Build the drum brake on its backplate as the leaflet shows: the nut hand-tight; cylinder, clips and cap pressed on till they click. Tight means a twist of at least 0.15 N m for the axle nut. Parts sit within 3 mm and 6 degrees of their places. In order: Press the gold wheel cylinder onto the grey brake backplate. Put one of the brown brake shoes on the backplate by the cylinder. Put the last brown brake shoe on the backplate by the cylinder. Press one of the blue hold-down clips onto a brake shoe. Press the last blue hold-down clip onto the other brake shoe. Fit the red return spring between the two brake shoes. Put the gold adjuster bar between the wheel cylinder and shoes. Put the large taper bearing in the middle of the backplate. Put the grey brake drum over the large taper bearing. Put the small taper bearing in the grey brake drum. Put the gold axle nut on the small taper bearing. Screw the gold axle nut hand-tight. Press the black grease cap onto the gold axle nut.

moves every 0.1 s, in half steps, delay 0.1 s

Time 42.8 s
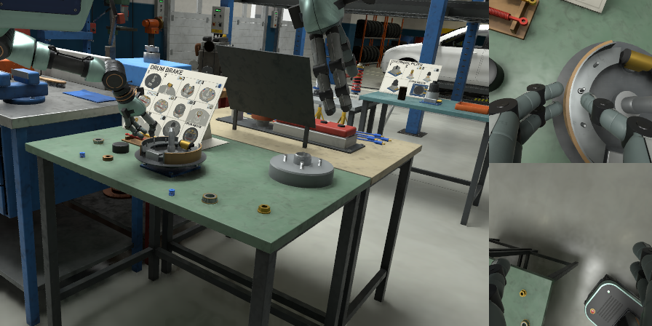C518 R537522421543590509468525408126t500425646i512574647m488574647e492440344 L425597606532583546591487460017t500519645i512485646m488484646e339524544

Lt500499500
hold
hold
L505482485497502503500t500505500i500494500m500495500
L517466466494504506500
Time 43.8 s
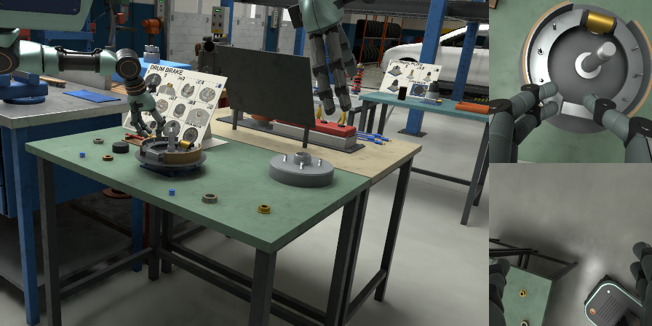C518 R537522421544590509468525408126t500425646i512574647m488574647e492440344 L434592589525591534590492456025t500522645i512479647m488480646e346533538

L552510397479506518500
L552510397479508518500
L548510400479508516500
L549512399479508516500
L548516400479506516500
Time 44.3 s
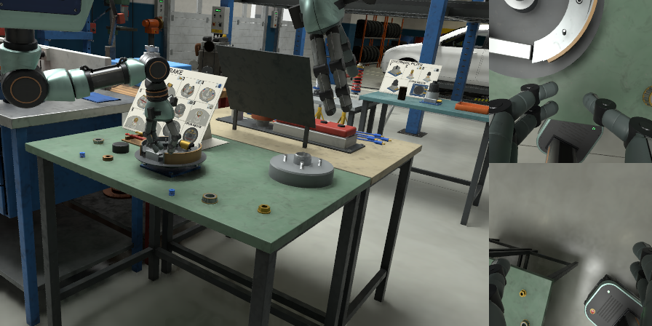C518 R537522420543590509468525408126t500425646i512574647m488574647e492440344 L449595558510599513587497451025t500522645i512479647m488480646e371548514

L544530414482506515500
L532544433487504512500
L519550460491502507500
L505544485
L496526499
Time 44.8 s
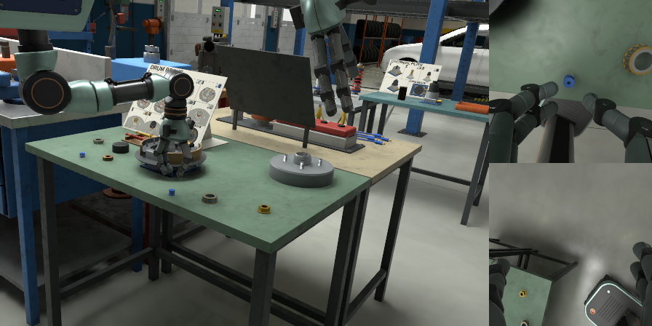C518 R538522420543590509468525408126t500425646i512574647m488574647e492440344 L458606540500600500585500448025t500522645i512479647m488480646e390549498

hold
hold
hold
L500520500
L499542502500502500500
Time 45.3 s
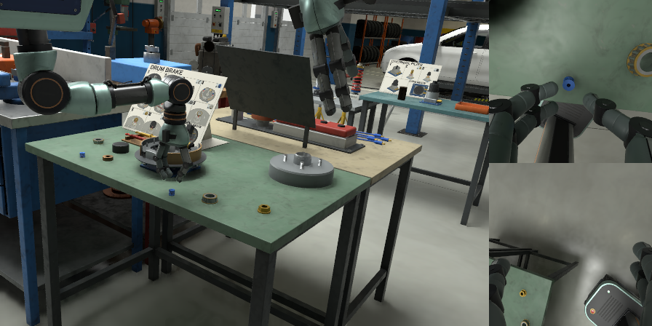C518 R537522420543590509468525408126t500425646i512574647m488574647e492440344 L458608540500600500585500448025t500522645i512479647m488480646e390549498

L497548501
L497540501
L496524501
hold
hold
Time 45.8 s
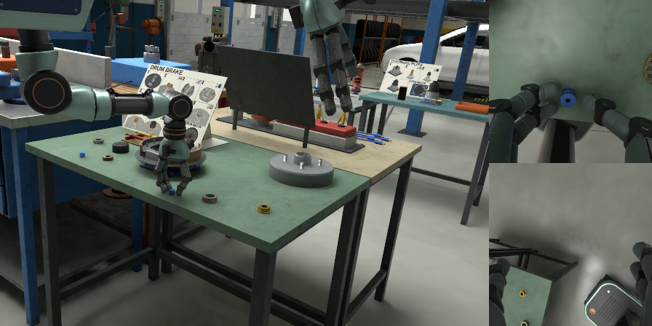C518 R537522420543590509468525408126t500425646i512574647m488574647e492440344 L458618540500600500585500447025t500522645i512479647m488480646e390549500

hold
hold
Lt500496500i500504500m500503500
Lt500495500i500505500m500504500
hold
Lt500495500i500505500m500504500
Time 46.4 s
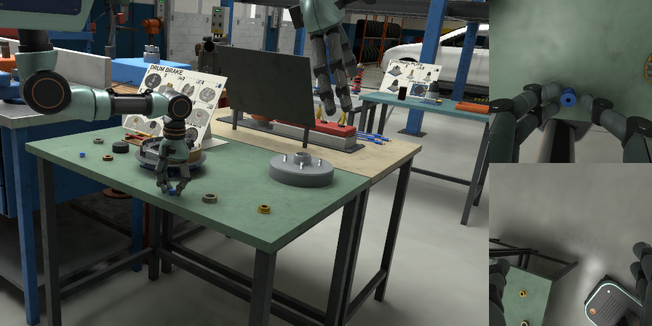C518 R537522420543590509468525408126t500425646i512574647m488574647e492440344 L458618540500600500585500447019t500518645i512482647m488482646e390549500

Lt500495500i500505500m500504500
Lt500495500i500505500
Lt500495500i500505500m500504500
Lt500495500i500505500m500504500
Lt500501500i500501500m500501501
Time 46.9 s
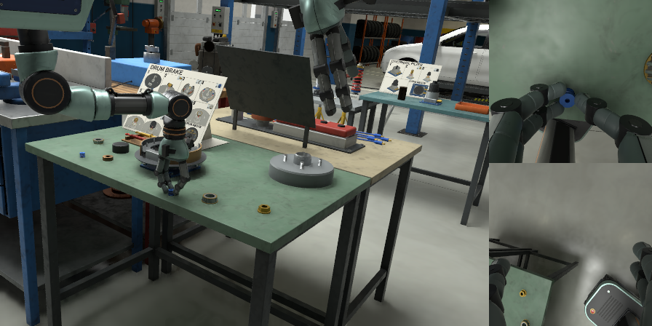C518 R537522420543590509468525408126t500425646i512574647m488574647e492440344 L458618540500600500585500447008t500513646i512488647m488486646e390549500

Lt500494497i500504498m500503499
Lt500488494i500509496m500508496
Lt500483492i500512495m500511495
Lt500485493i500512495m500511495
hold
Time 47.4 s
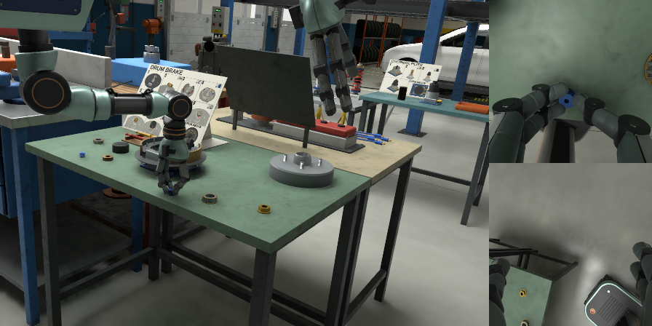C518 R537522420543590509468525408126t500425646i512574647m488574647e492440344 L458618540500600500585500447005t500510645i512489646m488488646e390549500

Li500512495
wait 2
L499472504
L500444511
L504428531
L506428553501502503500
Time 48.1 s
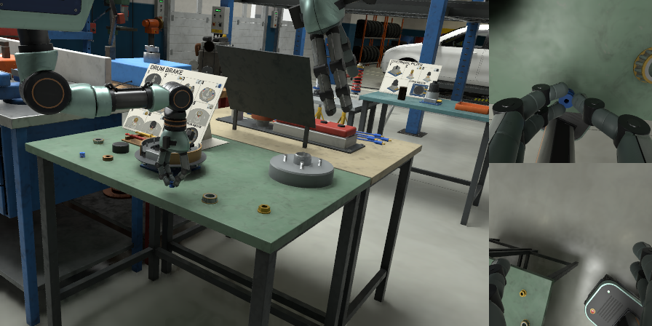C518 R537522420543590509468525408126t500425646i512574647m488574647e492440344 L458611542500600500585500447004t500510645i512489646m488488646e390549500

L508438577501504503500
L511452589501506503500
L511462593501506504500
L511464593
L511462593501504503500
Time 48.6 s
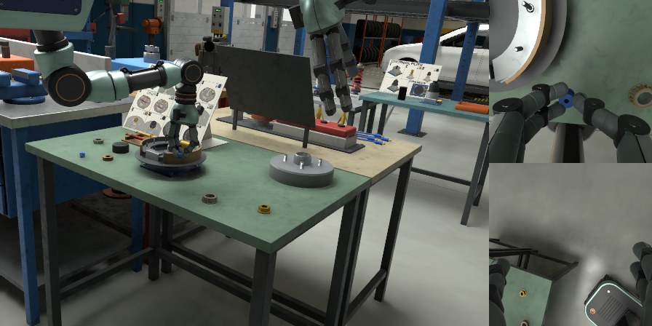C518 R537522421543590509468525408126t500425646i512574647m488574647e492440344 L461597563497600501583503444004t500510645i512489646m488488646e395547518

L510466591501506503500
L510482584
L507502568502504501500
L504520542
L500526517
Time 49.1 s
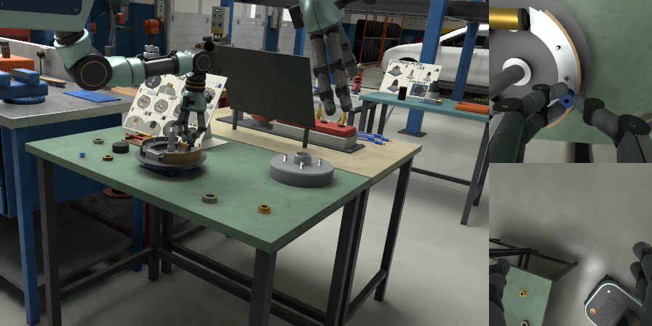C518 R537522421543590509468525408126t500425646i512574647m488574647e492440344 L464593585496600502581505441004t500510645i512489646m488488646e402539536

L497518501
hold
hold
hold
L498504499504500501500
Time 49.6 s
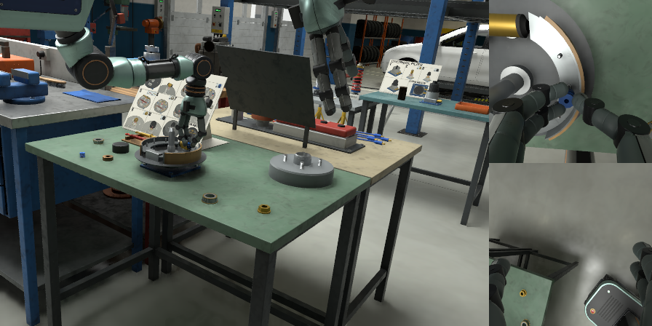C518 R537522420543590509468525408126t500425646i512574647m488574647e492440344 L464596585496600502580505441004t500510645i512489646m488488646e403538537

L499508497506500502500
L499510497
L498508499
L498506499
hold
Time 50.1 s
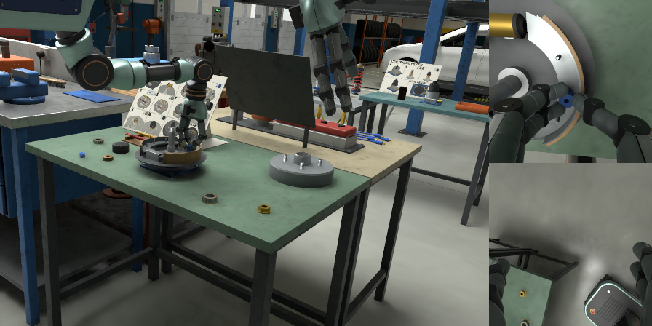C518 R537522420543590509468525408126t500425646i512574647m488574647e492440344 L464599585495600505580507441004t500510645i512489646m488488646e403539535

Lt500487494m500512495
hold
Lt500490496i500509496m500509496
Lt500497499i500503499m500503499
Lt500501500i500499500m500499500
Lt500502500i500498500m500498500
Lt500504500i500497500m500497500
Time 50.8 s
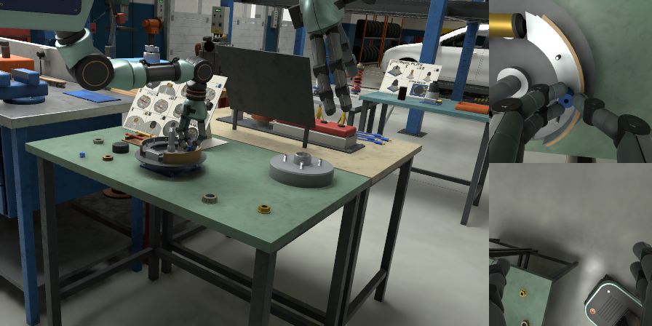C518 R537522421543590509468525408126t500425646i512574647m488574647e492440344 L464599585495600505580507441005t500510645i512488647m488487646e403539535

Lt500505500i500496500m500496500
Lt500508501i500495500m500495500
Lt500509501
Lt500509502m500499500
Lt500503501i500499500m500501500
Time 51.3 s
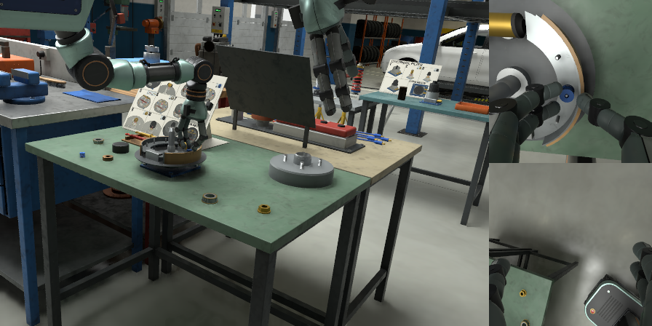C518 R537522420543590509468525408126t500425646i512574647m488574647e492440344 L464599585495600505580507441018t500517645i512483647m488481646e403539535

L497496501
L497492501t500498500
L497488501
L498490499
hold
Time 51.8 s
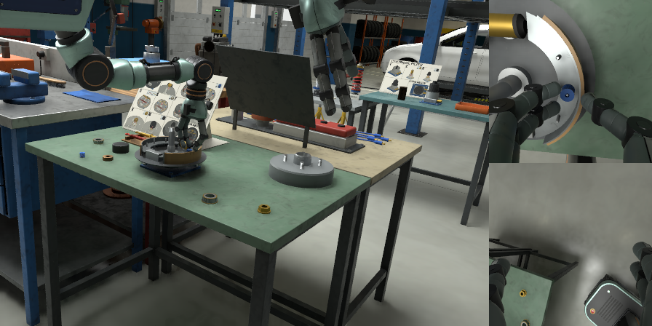C518 R537522421543590509468525408126t500425646i512574647m488574647e492440344 L464598585495600505580507441021t500520646i512482647m488482646e403539535

hold
hold
L507498492496500494500
L515498486491498488500
L512502491493498491500
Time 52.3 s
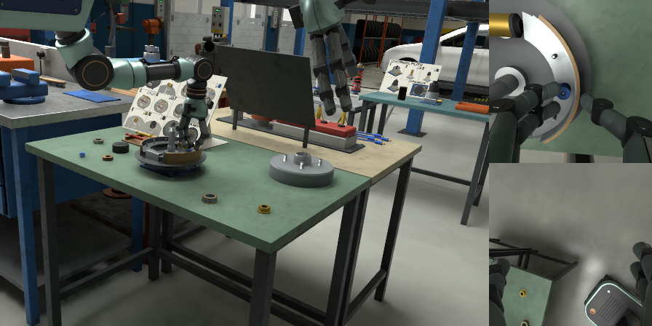C518 R537522421543590509468525408126t500425646i512574647m488574647e492440344 L466597584497600503581504441020t500519646i512482647m488482646e403539535

L503508497
L500512500
L498514499
L498518499
L499524497m500499501
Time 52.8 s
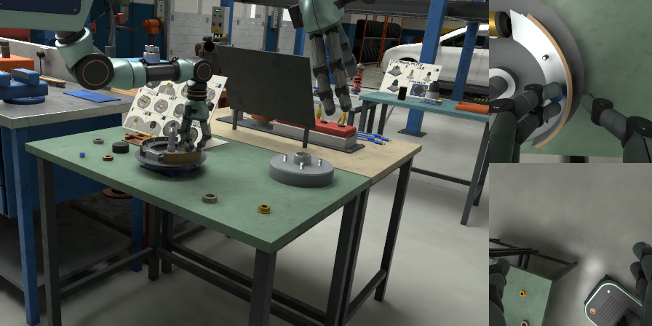C518 R537522420543590509468525408126t500425646i512574647m488574647e492440344 L467599584500600501581501442019t500519646i512483646m488483646e403538536

L499524497
L499518497
L499504497m500498503
L496486499i500498502
L487470506502502505500
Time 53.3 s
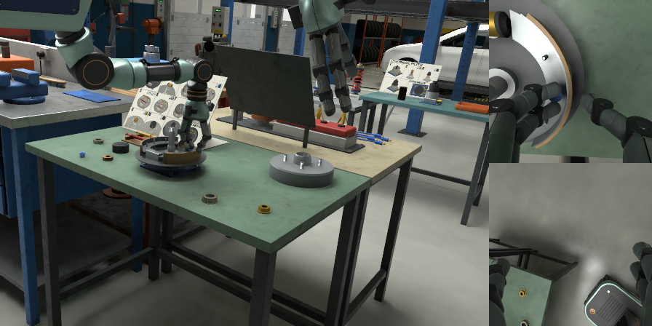C518 R537522420543590509468525408126t500425646i512574647m488574647e492440344 L467599583499600501581501442020t500519646i512482646m488482647e404538536

L479460512509502510500
L481472506i500501499m500501499
L489488500503500503500i500501499
hold
hold
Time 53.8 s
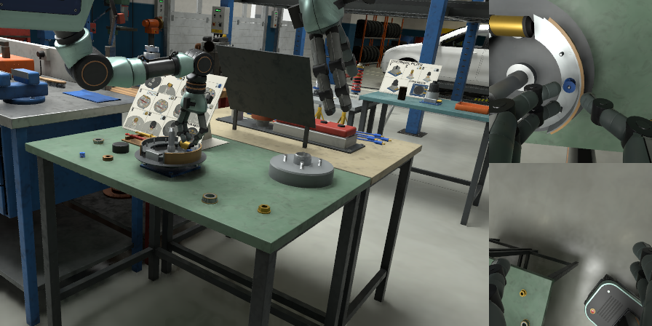C518 R537522420544590509468525408126t500425646i512574647m488574647e492440344 L464593585495600505580507441020t500519646i512482647m488482647e403539536

hold
hold
L494468500500502500500t500503500i500497500m500497500
L487438502498506499500
L470432506498518499500
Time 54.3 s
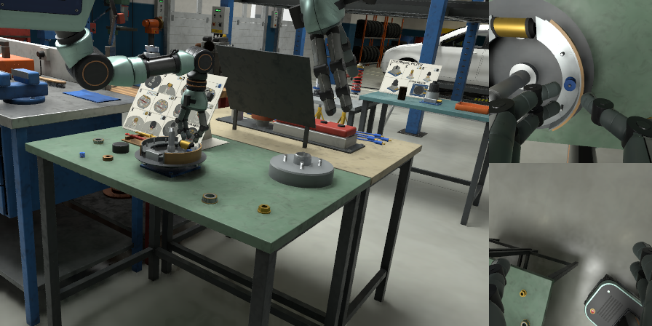C518 R537522421543590509468525408126t500425646i512574647m488574647e492440344 L464589585494600505580507440022t500520646i512481646m488481647e403539536

L454446509498530499500
L447470513497536497500
L444488514497538497500
L442502513496538499500
L445508512496538499500
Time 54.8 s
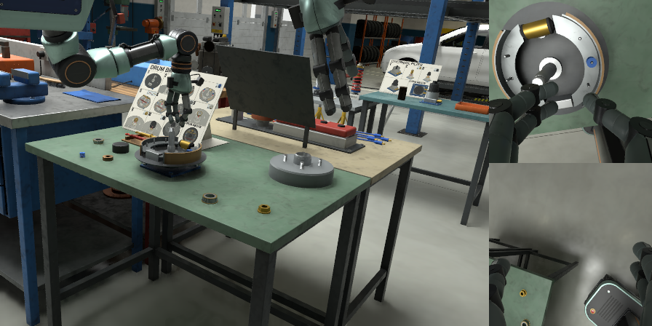C518 R537522421543590509468525408126t500425646i512574647m488574647e492440344 L452580588498600504560505420026t500522646i512479647m488479647e390538542

L442510513497540497500
L443510511497540497500
L443510511497538497500
L445510512497536497500
L442512513497538497500
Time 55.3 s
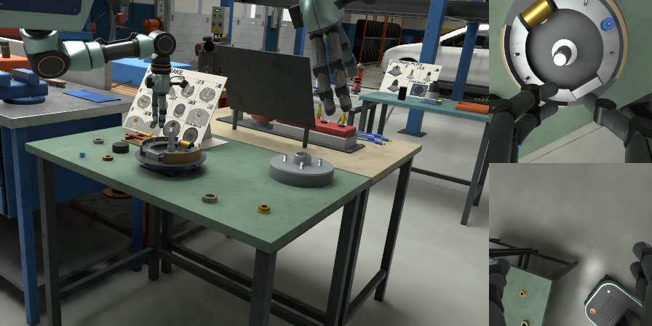C518 R537522421543590509468525408126t500425646i512574647m488574647e492440344 L438583591501600502527501404026t500522646i512479647m488479647e372535548

L444512514497538497500
L445510512498538499500
L445510512498538499500
L445510512497538497500
L445510512497538497500
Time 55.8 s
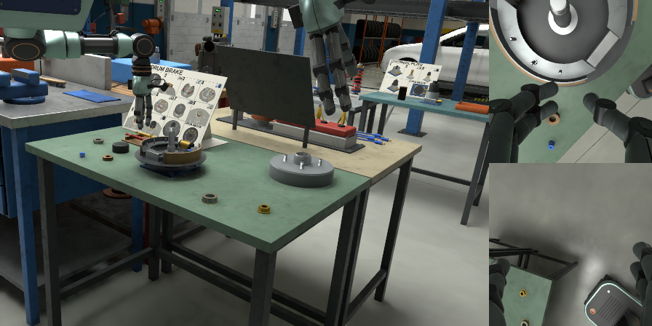C518 R537522421543590509468525408126t500425646i512574647m488574647e492440344 L423587595503600499493499400026t500522646i512479647m488479647e355525554

L443510511497538497500
L445510512497538497500
L444510514497538497500
L445510512497538497500
L445510512499538497500
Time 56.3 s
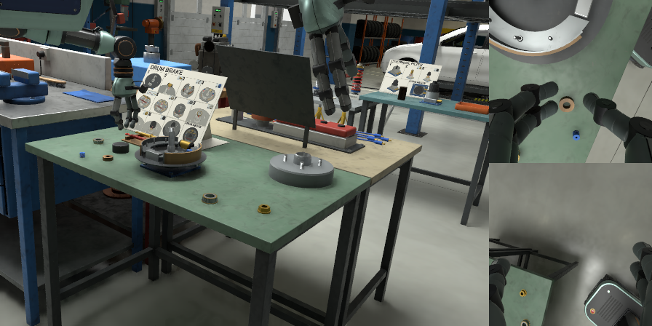C518 R537522421543590509468525408126t500425646i512574647m488574647e492440344 L409590598505600495458497409026t500522646i512479647m488479647e343512559

L445510510499538497500
L443510511497540497500
L443510511496538499500
L445510512498538499500
L445510512499538497500
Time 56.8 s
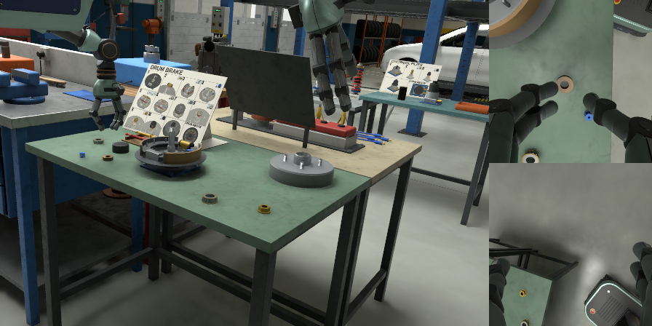C518 R537522421543590509468525408126t500425646i512574647m488574647e492440344 L396593601504600491432497427026t500522646i512479647m488479647e337500562

L445510510497538497500
L445510510497538497500
L445512510499540497500
L443516511500540500500
L448530509506536500500
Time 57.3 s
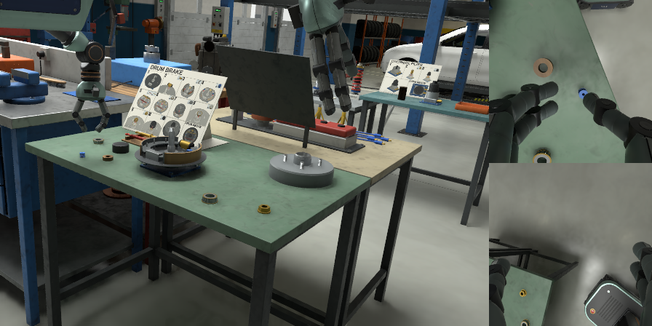C518 R537522421543590509468525408126t500425646i512574647m488574647e492440344 L380597605503599488409498459026t500522646i512479647m488479647e335492564

L456546505513530500500
L472548501516518502500
L488540498516508502500
L498522499512504502500
hold
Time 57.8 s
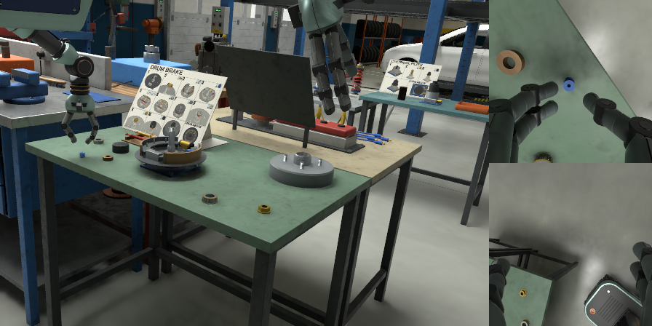C518 R537522421544590509468525408126t500425646i512574647m488574647e492440344 L372608607500600499403500477026t500522646i512479647m488479647e333499559

hold
hold
L496520499
L496542499501498498500
L498548495
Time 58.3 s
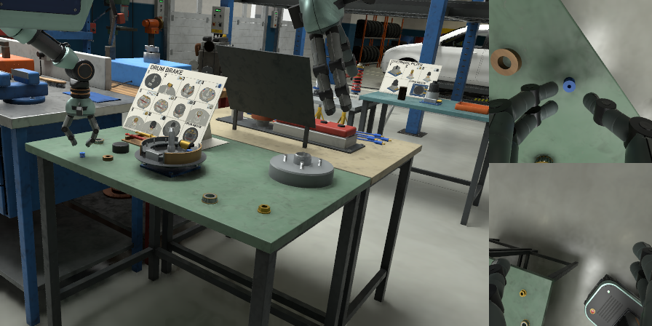C518 R537522421543590509468525408126t500425646i512574647m488574647e492440344 L372611607500600500403500477026t500522646i512479647m488479647e333503557

L499538497
L501524498
hold
hold
hold
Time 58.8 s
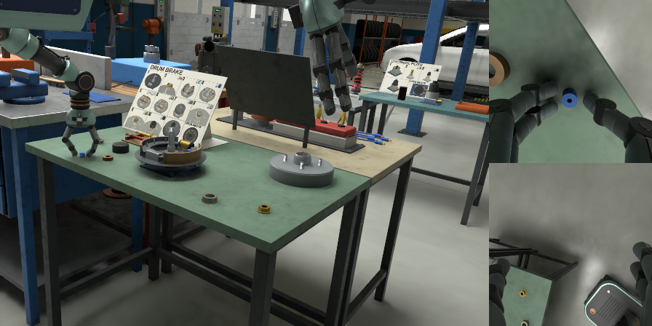C518 R537522421543590509468525408126t500425646i512574647m488574647e492440344 L372618607500600500403500476026t500522646i512479647m488479647e337514552

hold
hold
L499496497
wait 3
L499498497t500495500i500505500m500506500
hold
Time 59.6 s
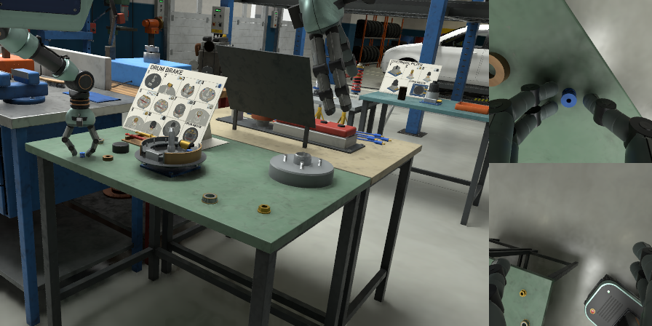C518 R537522421543590509468525408126t500425646i512574647m488574647e492440344 L372618607500600500403500476026t500522646i512479647m488479647e336513552

Lt500495500
Lt500495500i500505500m500506500
Lt500495500i500505500m500506500
Lt500495500i500505500m500506500
Lt500495500i500505500m500506500
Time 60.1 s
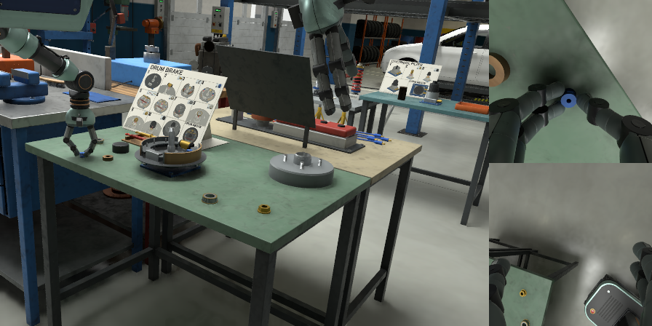C518 R537522421543590509468525408126t500425646i512574647m488574647e492440344 L372618607500600500403500476010t500514646i512486647m488488647e336513552

Lt500500499i500505500m500501499
Li500505500
Lt500493497i500504498m500507497
Lt500486495i500506497m500511496
hold
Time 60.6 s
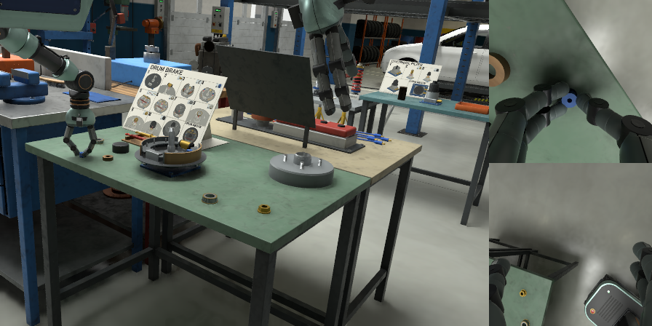C518 R537522421543590509468525408126t500425646i512574647m488574647e492440344 L372618607500600500403500476006t500514645i512490647m488490647e336513552

Li500507496
Li500508496
hold
hold
L504468499500502500500
